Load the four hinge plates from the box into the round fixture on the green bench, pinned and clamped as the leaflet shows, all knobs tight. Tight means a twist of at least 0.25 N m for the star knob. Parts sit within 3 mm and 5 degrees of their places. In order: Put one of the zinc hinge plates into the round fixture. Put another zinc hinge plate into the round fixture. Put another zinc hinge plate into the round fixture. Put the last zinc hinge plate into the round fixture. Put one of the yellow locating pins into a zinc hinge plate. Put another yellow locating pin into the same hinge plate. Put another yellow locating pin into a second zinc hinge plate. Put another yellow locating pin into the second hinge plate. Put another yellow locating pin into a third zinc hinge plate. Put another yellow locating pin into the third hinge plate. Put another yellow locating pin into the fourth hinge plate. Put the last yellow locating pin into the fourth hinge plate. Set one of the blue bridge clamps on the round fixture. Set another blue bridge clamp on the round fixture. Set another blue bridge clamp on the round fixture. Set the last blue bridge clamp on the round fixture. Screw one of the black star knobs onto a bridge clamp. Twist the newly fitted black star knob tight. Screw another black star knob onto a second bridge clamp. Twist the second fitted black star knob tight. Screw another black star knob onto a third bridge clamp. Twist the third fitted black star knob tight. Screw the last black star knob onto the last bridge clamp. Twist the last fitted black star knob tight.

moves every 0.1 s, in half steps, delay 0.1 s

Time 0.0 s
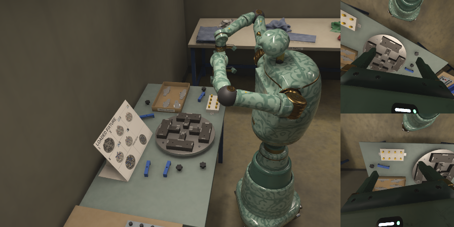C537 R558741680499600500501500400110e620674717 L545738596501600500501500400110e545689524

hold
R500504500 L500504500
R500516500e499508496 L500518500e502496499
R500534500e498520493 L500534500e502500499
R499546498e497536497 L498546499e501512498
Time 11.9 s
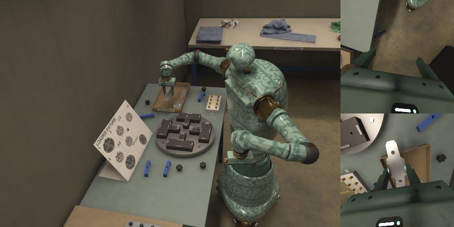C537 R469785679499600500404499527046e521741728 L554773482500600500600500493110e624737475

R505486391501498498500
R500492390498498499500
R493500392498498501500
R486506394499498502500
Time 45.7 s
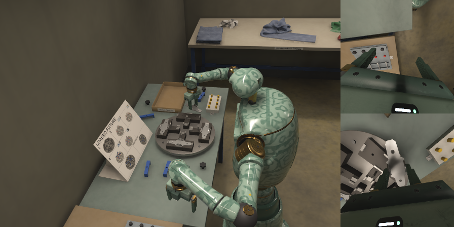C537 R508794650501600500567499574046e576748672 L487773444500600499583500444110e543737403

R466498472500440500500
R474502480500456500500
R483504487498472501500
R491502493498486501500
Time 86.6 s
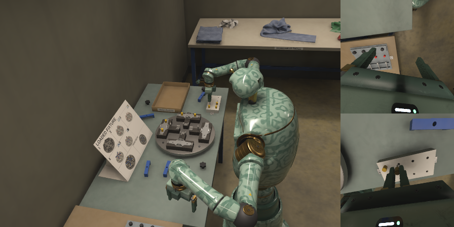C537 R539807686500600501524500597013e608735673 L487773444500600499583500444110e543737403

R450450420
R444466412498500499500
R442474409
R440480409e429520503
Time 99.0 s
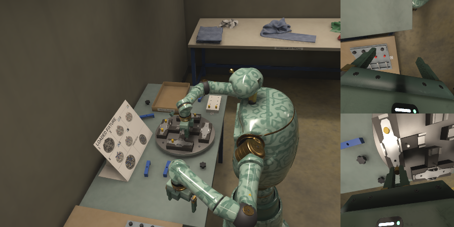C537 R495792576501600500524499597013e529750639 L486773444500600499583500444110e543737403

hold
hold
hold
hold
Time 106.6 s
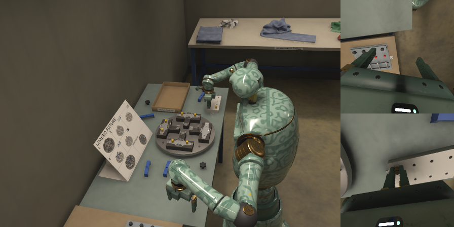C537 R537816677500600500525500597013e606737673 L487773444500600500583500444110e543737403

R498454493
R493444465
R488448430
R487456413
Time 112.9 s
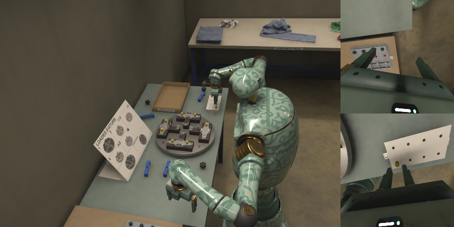C537 R549806675500600500524500597028e618731670 L487773444500600500583500444110e543737403

R504546499
R502540499
R501530498
R502516501
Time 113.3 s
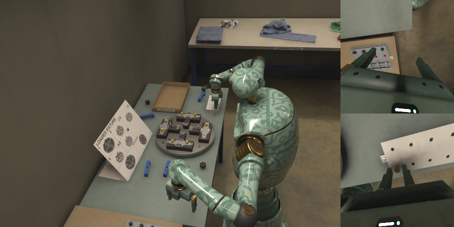C537 R549816675501600500524500597028e616733671 L487773444500600500583500444110e543737403

R500504500
hold
R500500500499500502472
hold
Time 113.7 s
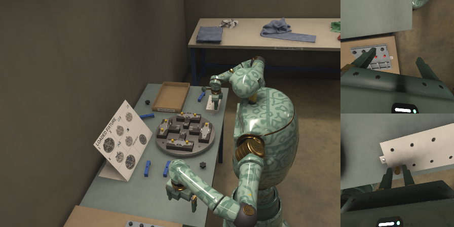C537 R549817675500600500524500597023e616733671 L487773444500600500583500444110e543737403

R500498500500500500500
hold
R500496500
R500474500
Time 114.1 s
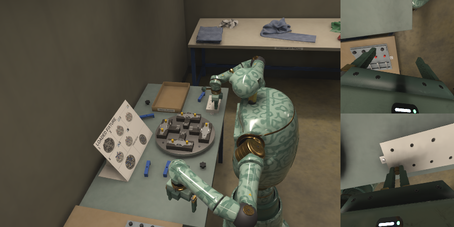C537 R549817675500600500524500597013e616733671 L487773444500600500583500444110e543737403

R500450494
R490438468
R479438440
R472446422
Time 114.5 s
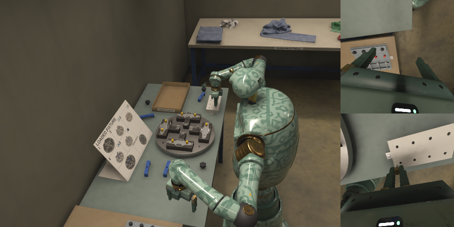C537 R548806670500600500524500597013e618731670 L487773444500600499583500444110e543737403

R469458410
R466466405
R467472403
R467474402
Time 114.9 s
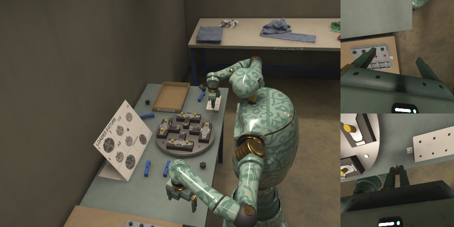C537 R541797651500600501524499597013e612733672 L487773444500600499583500444110e543737403

R467476402
R467480402e409526508
R467482402
R465484403
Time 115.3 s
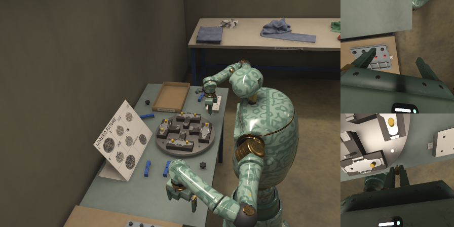C537 R535793630500600501524499597013e594739674 L487773444500600499583500444110e543737403

R465488401
R468494400
R468498400
R468506406
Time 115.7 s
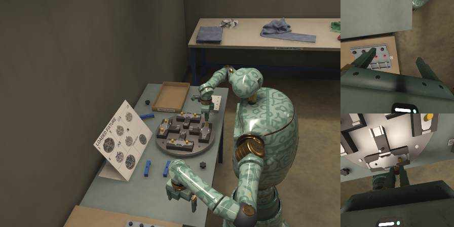C537 R527791608500600501524499597013e569744670 L487773444500600499583500444110e543737403

R472516415
R483526441
R492528469
R497518489
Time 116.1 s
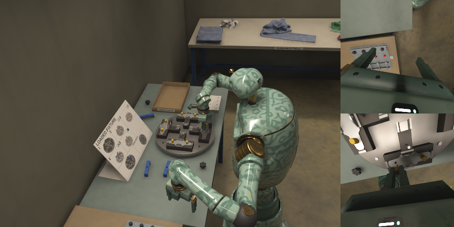C537 R522795593500600500524499597013e549750660 L486773444500600499583500444110e543737403

hold
hold
hold
R502506501499500502500
R502514501501500502500
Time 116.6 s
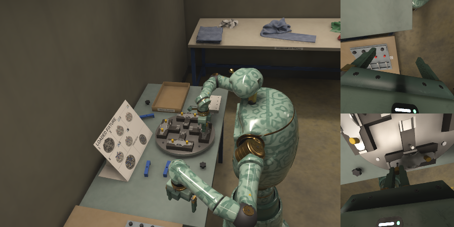C537 R522796592500600500524500597013e548751659 L487773444500600500583500444110e543737403

R502516501501500502500
R500516500
R502520501
R502522501
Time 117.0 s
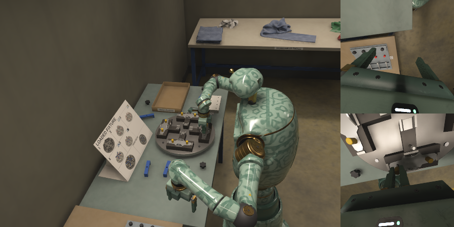C537 R522799592499600500525500597013e549753659 L487773444500600500583500444110e543737403

R500526500
R500524500
R500516500
hold
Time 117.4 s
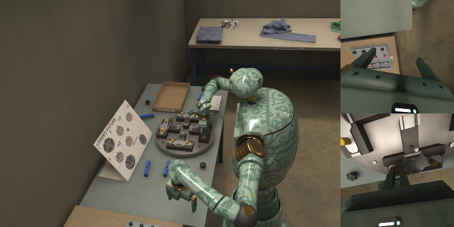C537 R522805592499600501524500597013e550756659 L487773444500600500583500444110e543737403

hold
R500500500500500500515
hold
hold
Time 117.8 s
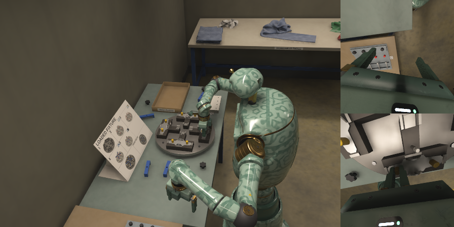C537 R522805592499600500524500597026e550756659 L487773444500600500583500444110e543737403

hold
R502494501
R501474502500498500500
R500452508500494500514
R500440535500486500500
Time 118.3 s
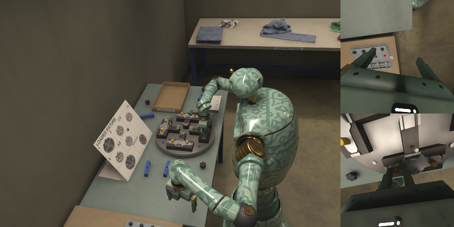C537 R522803592499600500524500597028e550755659 L487773444500600500583500444110e543737403

R503440565500478500500
R504458590498472499500
R504476603498470499500
R506490605500470500500
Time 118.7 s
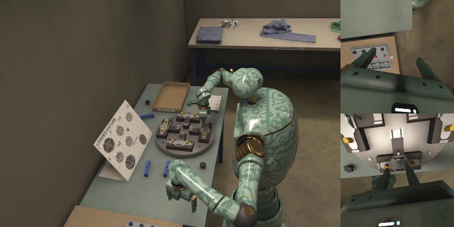C537 R522792605499600500509500600042e560745667 L487773444500600500583500444110e543737403

R506496605502470501500
R505502607502468499500
R505506607501466498500
R505510607500466500500
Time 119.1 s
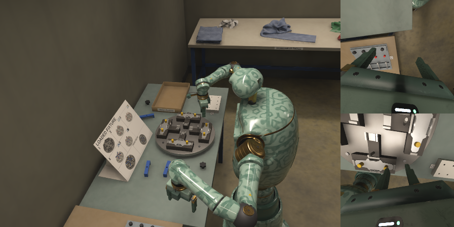C537 R523791628499600499486500599042e580740673 L487773444500600500583500444110e543737403

R505512607502464501500
R505514607502464501500
R506516605502464501500
R506518605502464501500
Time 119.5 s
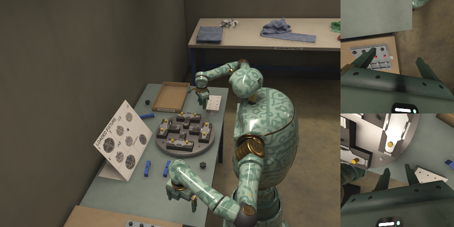C537 R524793651499600499460501592042e593738674 L487773444500600500583500444110e543737403

R506518605502464501500
R506520605502466499500
R504520605502466499500
R504522605500466500500
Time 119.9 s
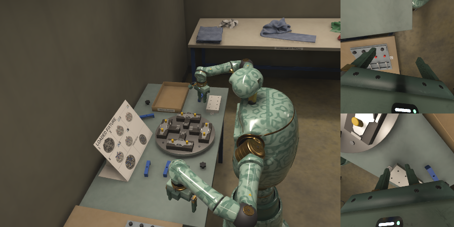C537 R525797674499600499438500578042e598738674 L487773444500600500583500444110e543737403

R504524605500468500500
R504524605502468499500
R504524603502468501500
R504526599502472501500
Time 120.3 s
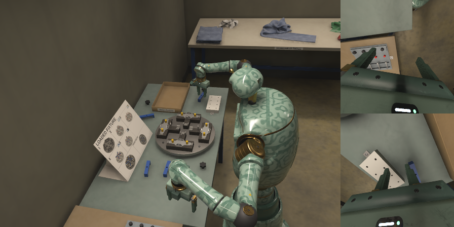C537 R526802697500600499421501561042e595739674 L487773444500600500583500444110e543737403

R504526590502476501500
R502520569502482499500e456506494
R500514544504488499500
R498506520
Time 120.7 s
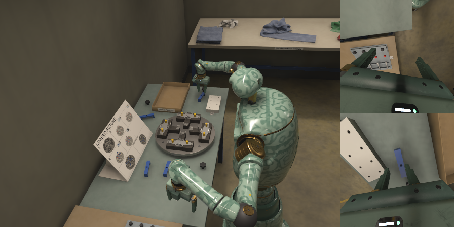C537 R527807716500600498411501546042e585742674 L487773444500600500583500444110e543737403

R499504504
R498500499500500500500
hold
hold
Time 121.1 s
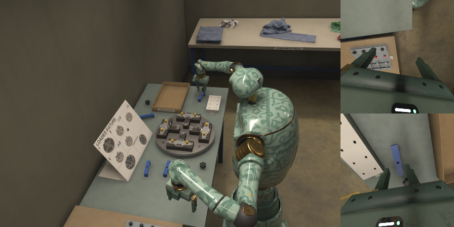C537 R527808718500600500410500544042e583742674 L487773444500600500583500444110e543737403

hold
hold
R497516497
R495532496
R497544497500502500500
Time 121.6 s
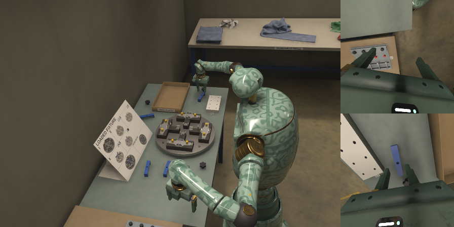C537 R527810718500600500410500544042e583742673 L487773444500600500583500444110e543737403

R501546498
R501540498
R500530500
R502516501
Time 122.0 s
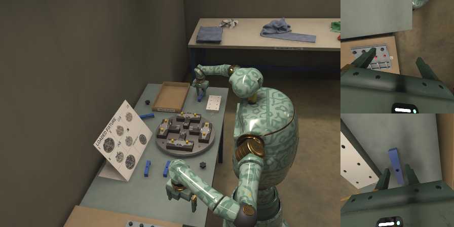C537 R526819717500600499410500544042e580746673 L487773444500600500583500444110e543737403

hold
hold
R500498500502500501460
R500500500502500501460
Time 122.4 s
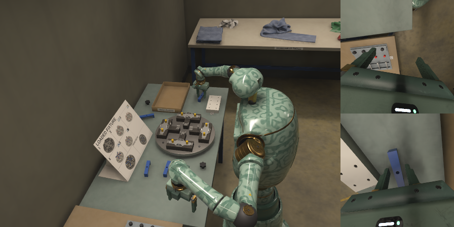C537 R526821718500600500410500545042e580747672 L487773444500600500583500444110e543737403

R500500500500500500476
hold
R501496498
R496484491
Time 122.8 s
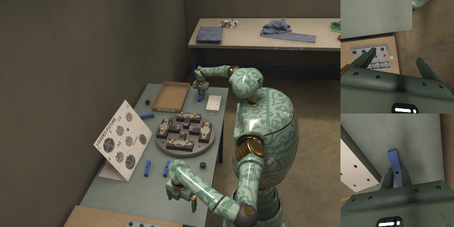C537 R526821718500600500410500545020e580747672 L487773444500600500583500444110e543737403

R492466477500498500500
R483452450500496500500
R473446424500494500500
R470446413498494499500
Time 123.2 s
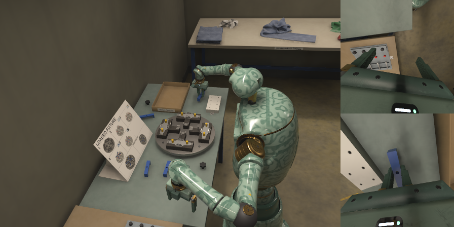C537 R524815712500600501410500543020e584744673 L487773444500600499583500444110e543737403

R469448410498494501500
R468452408498494501500
R466452405498494499500
R467454403498492499500
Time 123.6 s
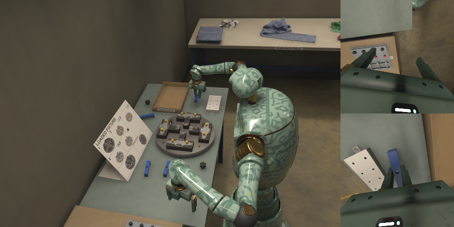C537 R518804693499600501408499539020e588740674 L487773444500600499583500444110e543737403

R465456403498492499500
R465460403498492499500
R465462401498492499500
R465464401500492500500
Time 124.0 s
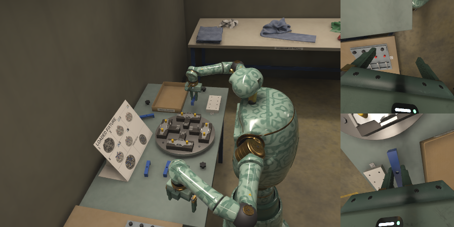C537 R511795673500600500406500534020e583739674 L487773444500600499583500444110e543737403

R465468401500494500500
R466474399498494499500e442492486
R464484399498492499500e438494483
R467502403499492502500e441504481
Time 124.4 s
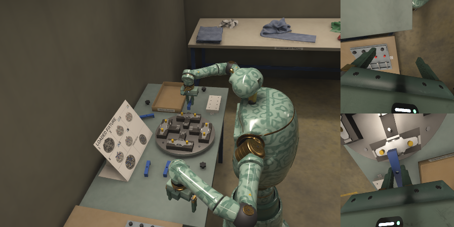C537 R503789651500600501404500529020e573738672 L487773444500600499583500444110e543737403

R472520413499494502500
R483530443
R493534473498498499500
R500522494
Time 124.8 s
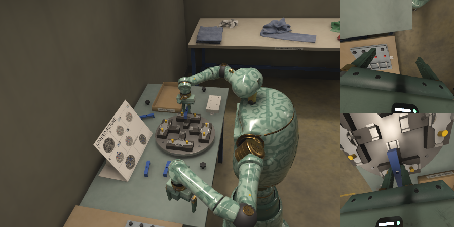C537 R497792634500600501403500525020e561740668 L486773444500600499583500444110e543737403

R500506500
R500498500
hold
hold
R501498498501500502500
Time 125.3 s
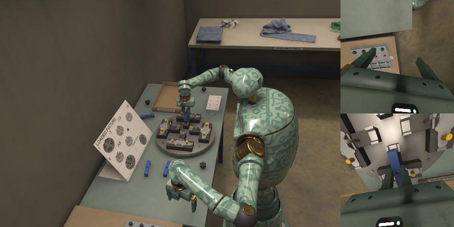C537 R497795633500600500403500524020e561742667 L486773444500600500583500444110e543737403

R501498496503500503500
R501504496
R501512498
R500516500
